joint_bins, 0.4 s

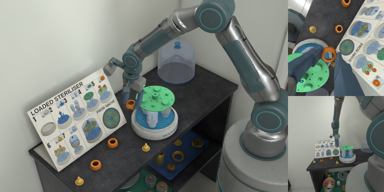R joints -13 30 106 -2 33 97, 589 125 1012, 18 2 -98, 98 13 18, 40. Torso joints 246. Base. Camera -221 1066 2101, 46 -60 -65, -80 -60 -1

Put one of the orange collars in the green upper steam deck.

149 115 135 150 136 35 106 128 128 128 128
